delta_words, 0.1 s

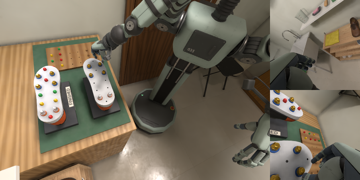R -100 513 484, 0 100 0, -89 -1 46, 15, tips 12 20 104, 13 59 105, 5 37 62, -8 34 55. L 350 358 75, 0 100 0, 38 0 92, 81, tips 13 10 103, 18 -89 104, 3 -89 105, -11 -90 102. Base. Camera 737, 13 84 52, 99 -15 0

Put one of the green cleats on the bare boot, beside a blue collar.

R right 1 up 1 away 1 tipaway 0 open 7t500493501i500509501m500501511r500500500 L right 1 up 1 away 1 tipaway 0 B500500500
